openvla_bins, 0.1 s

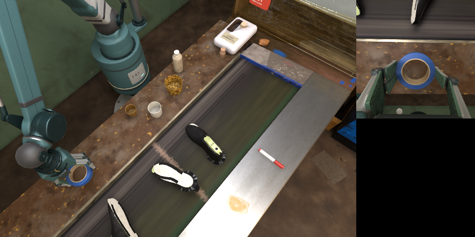R -449 246 949, 6 43 90, -69 67 -27, 109. Camera 1040, -8 -43 -90

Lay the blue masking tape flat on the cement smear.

145 127 120 128 128 128 152
